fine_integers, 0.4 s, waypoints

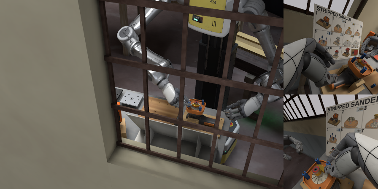R 574 159 158, -45 65 -61, 82 57 0, 1, tips 16 37 134, 18 60 135, 7 48 68, -11 47 60. L 494 344 147, 7 -82 -57, -100 -8 0, 27, tips 15 -29 134, 24 -72 136, 6 -72 135, -11 -73 131. Base. Camera 1701 728 1358, -59 -45 -67, -58 81 -4
57380,15929,15805,-10574,-20265,-5224,101,1638,3716,13375,1804,6030,13516,714,4844,6768,-1112,4673,6022,49445,34411,14732,17169,-15843,8985,2656,1506,-2928,13413,2443,-7197,13566,639,-7212,13508,-1118,-7308,13131,0,0,0

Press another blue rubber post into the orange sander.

57350,15948,15471,-10756,-20197,-4809,0,1712,4677,13113,1939,5136,13198,710,4791,6787,-1111,4677,6015,49453,34429,14720,17168,-15841,8986,2675,1504,-2934,13399,2440,-7251,13530,638,-7245,13493,-1120,-7304,13134,0,-5,-5
